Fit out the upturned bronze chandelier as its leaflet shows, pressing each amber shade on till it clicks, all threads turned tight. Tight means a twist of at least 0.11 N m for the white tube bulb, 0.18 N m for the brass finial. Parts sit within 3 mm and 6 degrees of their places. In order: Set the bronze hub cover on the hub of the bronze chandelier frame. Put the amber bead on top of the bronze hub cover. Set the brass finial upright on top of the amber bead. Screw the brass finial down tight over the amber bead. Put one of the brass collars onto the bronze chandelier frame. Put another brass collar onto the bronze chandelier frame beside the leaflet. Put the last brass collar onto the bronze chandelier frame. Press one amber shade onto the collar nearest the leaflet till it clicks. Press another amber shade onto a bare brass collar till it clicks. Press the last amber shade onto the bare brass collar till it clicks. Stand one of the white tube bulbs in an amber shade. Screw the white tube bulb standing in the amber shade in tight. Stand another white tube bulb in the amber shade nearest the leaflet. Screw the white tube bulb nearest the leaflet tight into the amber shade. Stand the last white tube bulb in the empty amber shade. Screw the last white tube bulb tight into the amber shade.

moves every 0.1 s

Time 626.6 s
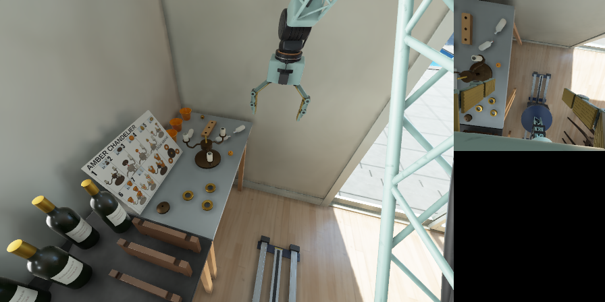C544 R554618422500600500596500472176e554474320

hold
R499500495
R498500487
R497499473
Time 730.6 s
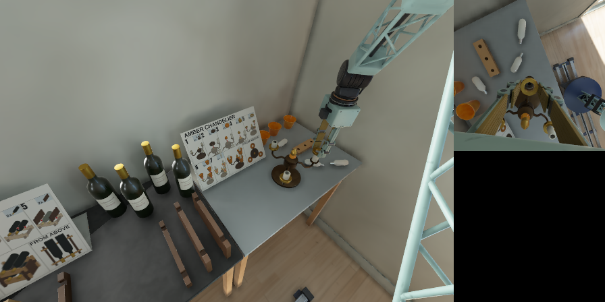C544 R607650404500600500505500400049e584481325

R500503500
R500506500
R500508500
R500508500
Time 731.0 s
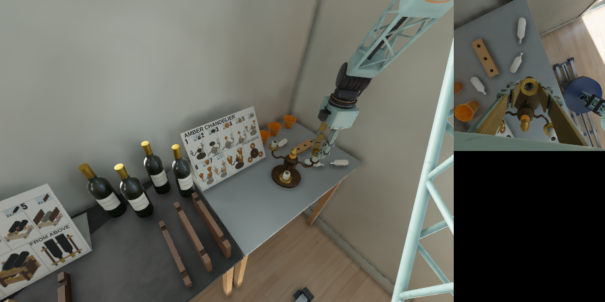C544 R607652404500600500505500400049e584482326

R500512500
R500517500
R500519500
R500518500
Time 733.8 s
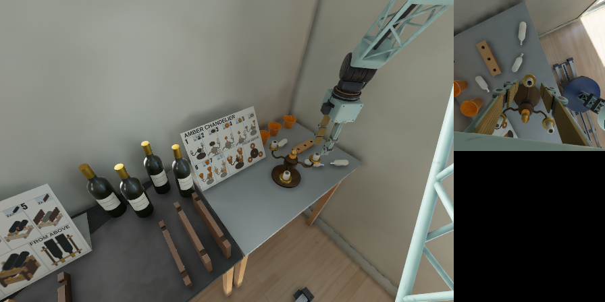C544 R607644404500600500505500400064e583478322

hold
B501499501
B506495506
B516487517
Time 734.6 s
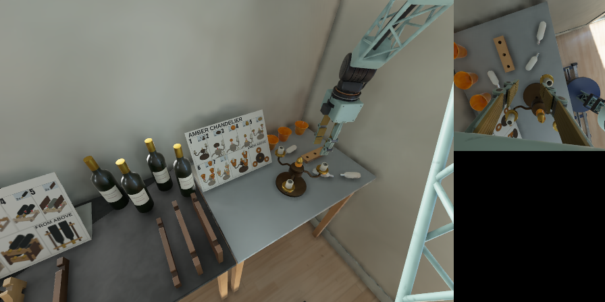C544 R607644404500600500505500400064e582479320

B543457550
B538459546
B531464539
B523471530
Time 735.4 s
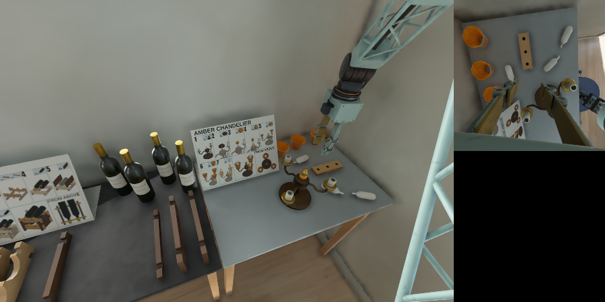C544 R607644404500600499505499400064e583479323

hold
hold
hold
R497500505500499500500
R492502512500498500538
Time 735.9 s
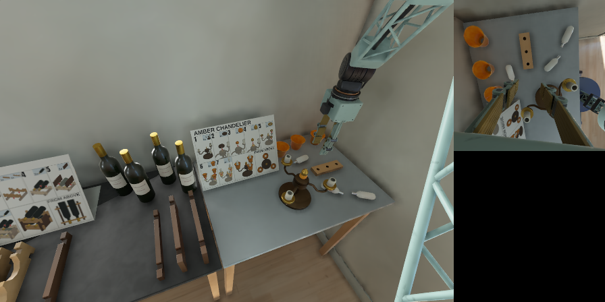C544 R606644406500600500506500400064e583479323

R484510521500496500500
R479518528500493500500
R475523533500492500500
R474525534501492500500
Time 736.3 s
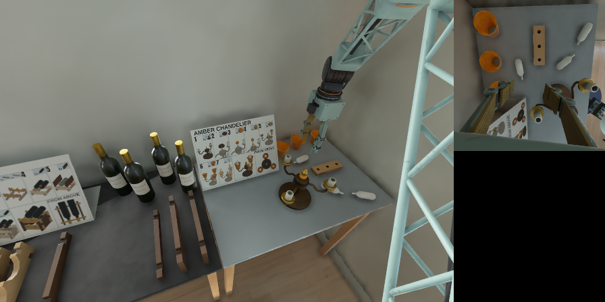C544 R597652417500600498516498401095e579486332

R473526534501491500500
R473527534501490500500
R473527535502490500500
R474525534502491500500
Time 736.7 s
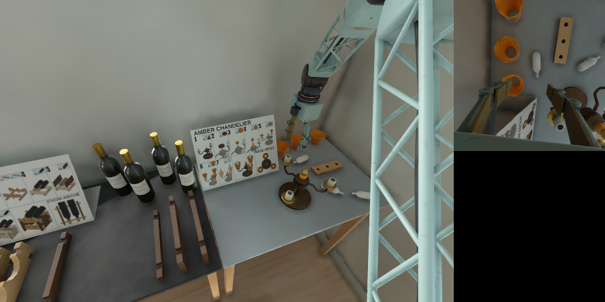C544 R586663432500600498530498404102e573498345

R476522530502492501500
R480520526502493501500
R487513518502494501500
R492508511
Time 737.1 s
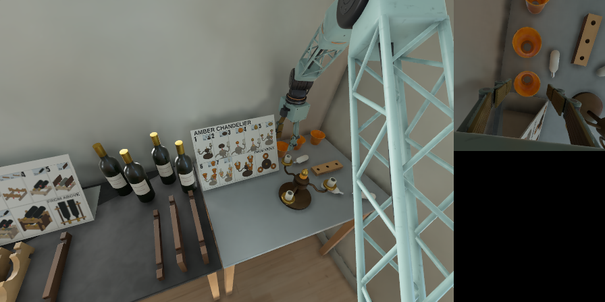C544 R579670442500600498539498408102e569508354

R497504504502498500500
hold
hold
R500499500
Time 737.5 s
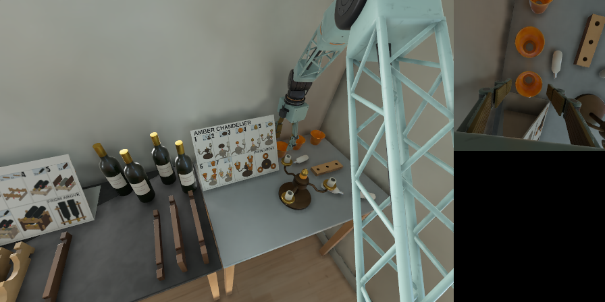C544 R578671442500600499540499408102e568509354

hold
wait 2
R499500499
hold
hold
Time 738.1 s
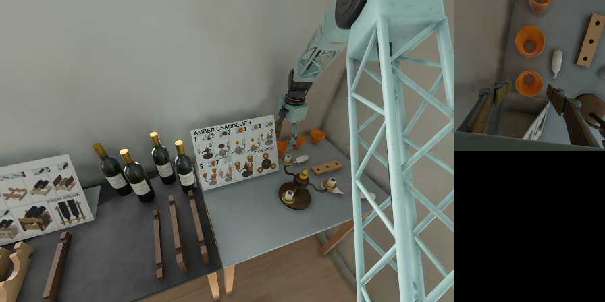C544 R578671442500600500540499408102e568508354

hold
R500506501
R500512501
R500517501
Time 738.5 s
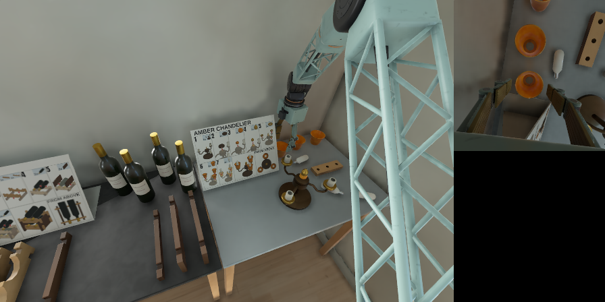C544 R578674442500600499540499408102e568510355

R500516500
R500513500
R500510500
R501505500
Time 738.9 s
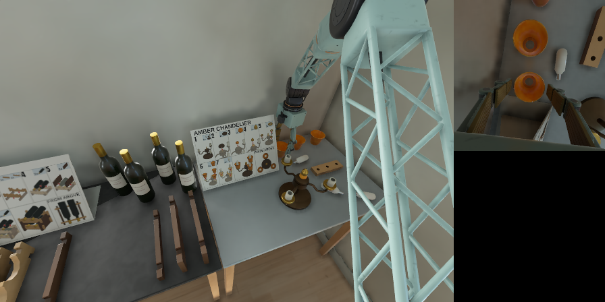C544 R578679442500600499540499408102e568514358

hold
R500500500
R499499500500501500474
hold
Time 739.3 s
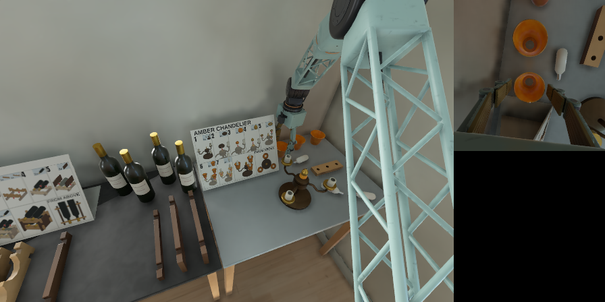C544 R578679442500600499539499408097e569514358

hold
hold
hold
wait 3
R500493500
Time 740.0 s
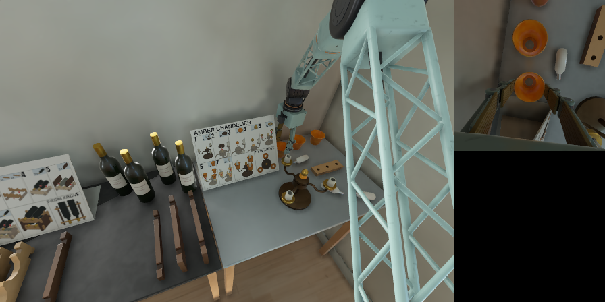C544 R578679442500600499539499408083e568514358

R501483500
R503468499
R504458498
R504451494
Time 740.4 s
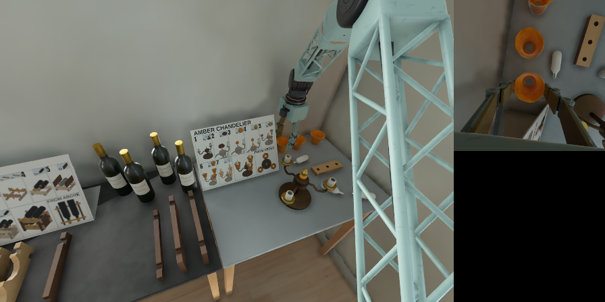C544 R579667442500600500539500408083e568507352

R504449488
R503452478
R502455469
R500464460
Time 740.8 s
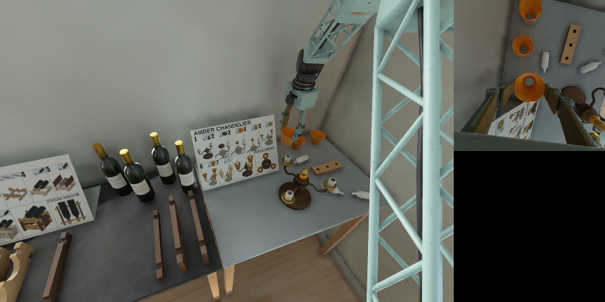C544 R580647434500600501539501408083e568491339

R498471454
R495478450
R492483449
R486491453
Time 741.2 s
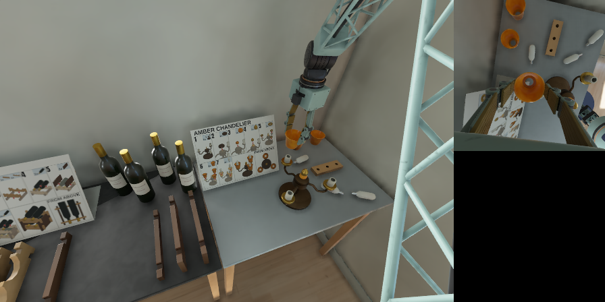C544 R578637414500600502539502408083e566476323

R483499460
R486504473
R491505483
R495503493
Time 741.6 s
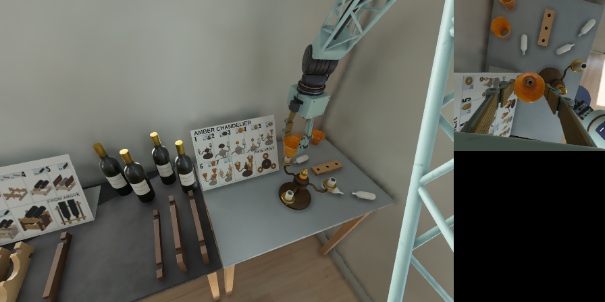C544 R572637401501600500539500408083e563471316

R498501497
R500500500
hold
hold
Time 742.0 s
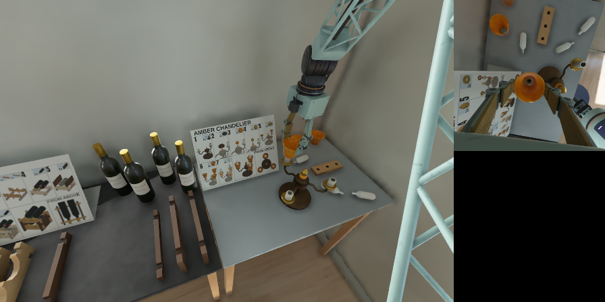C544 R572637400500600499539499408083e563471316

hold
R499503499
R499506499
R500508500
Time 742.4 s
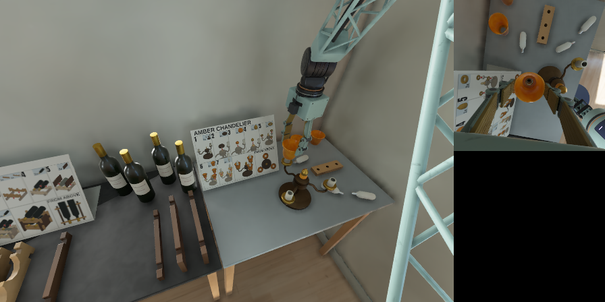C544 R572639400500600499539499408083e563472317

R500508500
R500513500
R500517500
R500516501
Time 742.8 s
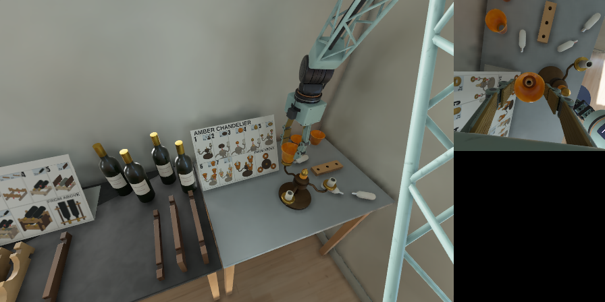C544 R572645400500600499539499408083e564474320

R500511500
R500509499
R500509499
R500510499
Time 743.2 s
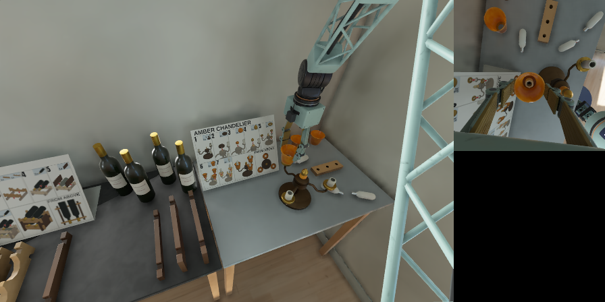C544 R572647401500600500539499408084e564476322

R500512499
hold
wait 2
R500507499500500500500
R500504499
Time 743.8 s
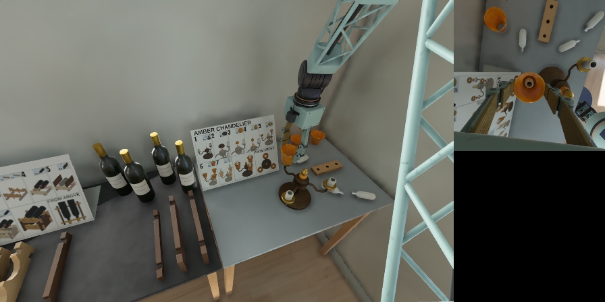C544 R572648400500600500539500408083e564475322

R500501500
R500498500500500501490
hold
R500497500500500500500
hold
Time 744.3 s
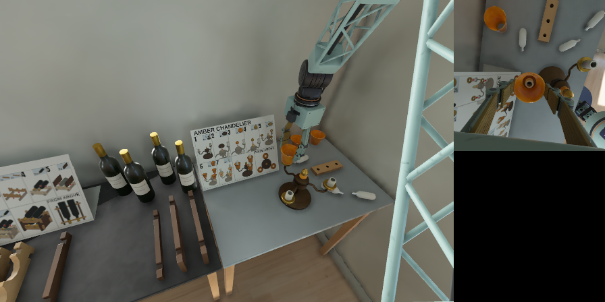C544 R572648400500600500539500408083e564475322

hold
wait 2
R500498500500500500514
hold
hold
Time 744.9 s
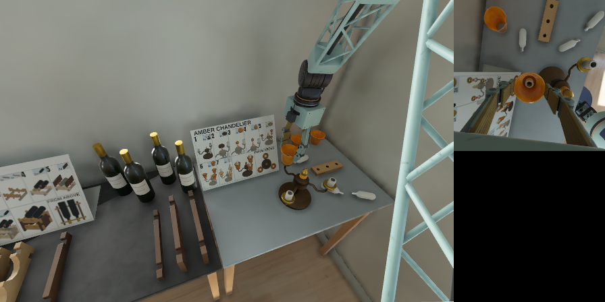C544 R572648400500600500539500408089e564475322

hold
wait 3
R500500500
hold
hold
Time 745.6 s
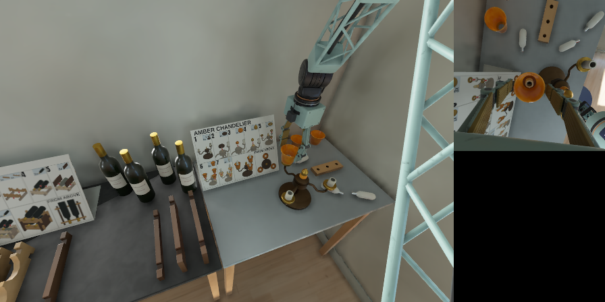C544 R572647400500600500539500408098e564475322

R500491500
R501483501500500500504
R505478507500498500500
R510482517500497500500
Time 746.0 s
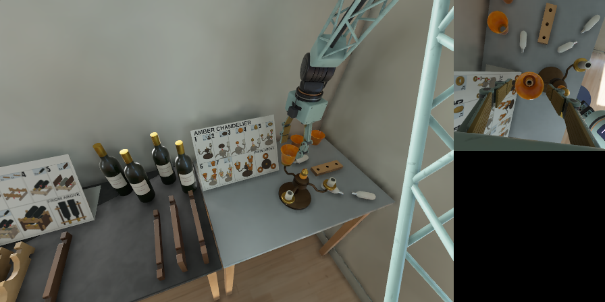C544 R573641401500600500540500408102e564473319

R518492531499495500500
R524502541500493500500
R528512548500492500500
R528516547500492500500
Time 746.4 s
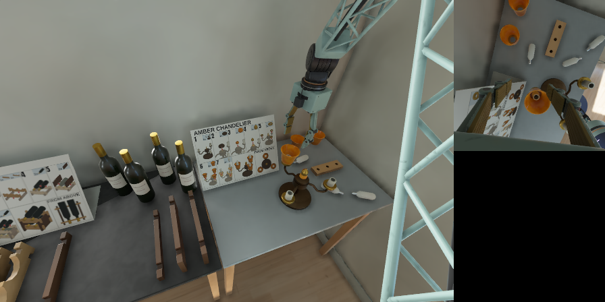C544 R581641417500600499548499413102e569481328

R527520547501492500500
R526524546502492499500
R525526545503492499500
R524529545503492499500
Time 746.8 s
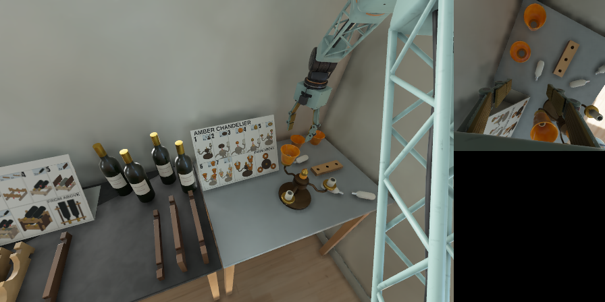C544 R592649436499600498559499419101e576497343

R524532542502493499500
R523533540502494499500
R520534537503494499500
R517532530503495499500
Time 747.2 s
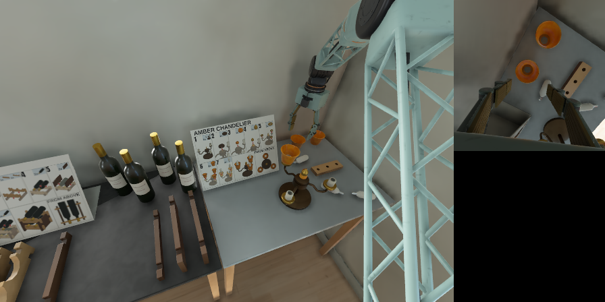C544 R601663452499600497566498425102e582516357

R511526519503497499500
R507519511
R503509504
hold
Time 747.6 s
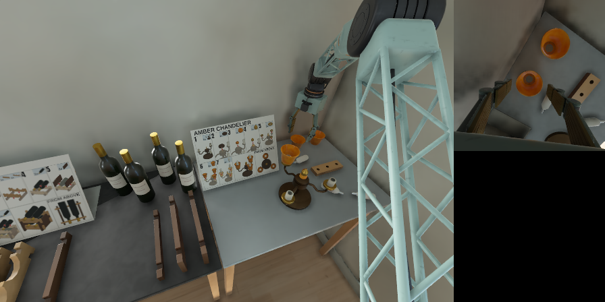C544 R605671458500600498568499427102e584524361

hold
hold
R500507500
R501513500
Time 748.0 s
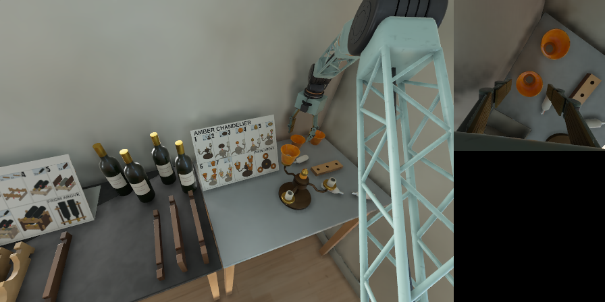C544 R605671458500600500568500427101e584523361

R501517500
R500516500
R500513500
R500510501
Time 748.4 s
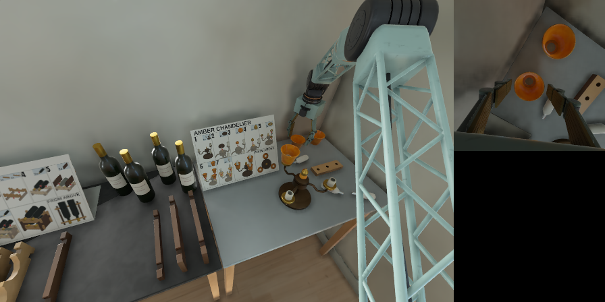C544 R605678458500600499568499427102e584527363

R500504500
R500501500
hold
R500500500500500500474
hold
